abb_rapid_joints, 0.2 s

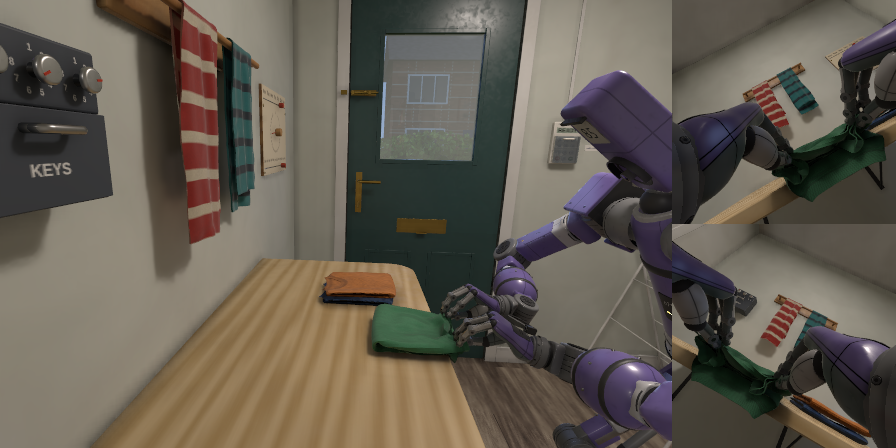R joints 69 48 -86 121 -68 -67 109, 512 -69 34, 88 23 -42, 41 8 91, 0, tips 14 40 125, 22 50 125, 3 51 126, -12 47 122. L joints 84 44 -101 121 -62 -78 110, 518 53 39, 88 -21 -42, -41 8 -91, 0, tips 12 -41 125, 21 -52 126, 4 -50 125, -13 -47 121. Torso joints 336. Base. Camera 760 788 449, 5 -98 -21, -100 -6 2
T_ROB_R: MoveAbsJ [69.1,47.7,-85.6,121.4,-67.8,-67.1,108.5], vmax, fine, tool0;
T_ROB_R: g_MoveTo 0.0;
T_ROB_R: Set_thumb [13.8,40.3,124.5];
T_ROB_R: Set_index [21.6,49.6,125.4];
T_ROB_R: Set_middle [3.4,50.7,126.3];
T_ROB_R: Set_ring [-12.3,46.8,121.8];
T_ROB_L: MoveAbsJ [83.9,43.7,-101.4,120.7,-61.6,-77.9,110.1], vmax, fine, tool0;
T_ROB_L: g_MoveTo 0.0;
T_ROB_L: Set_thumb [12.4,-40.8,124.6];
T_ROB_L: Set_index [21.1,-51.8,126.1];
T_ROB_L: Set_middle [4.3,-49.9,125.2];
T_ROB_L: Set_ring [-12.7,-47.1,121.1];
Set_torso [336.4];
Set_base [0.0,0.0,0.0];

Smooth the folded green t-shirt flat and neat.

T_ROB_R: MoveAbsJ [68.4,47.2,-85.6,120.7,-68.8,-68.2,108.6], vmax, fine, tool0;
T_ROB_R: g_MoveTo 0.5;
T_ROB_R: Set_thumb [18.7,70.6,109.4];
T_ROB_R: Set_index [18.8,30.8,116.7];
T_ROB_R: Set_middle [4.9,39.7,120.1];
T_ROB_R: Set_ring [-12.5,47.5,121.7];
T_ROB_L: MoveAbsJ [83.3,43.7,-101.2,120.2,-62.4,-78.8,110.4], vmax, fine, tool0;
T_ROB_L: Set_thumb [18.6,-72.5,108.9];
T_ROB_L: Set_index [19.1,-30.3,115.9];
T_ROB_L: Set_middle [4.7,-42.3,121.1];
Set_base [-0.1,0.0,0.0];
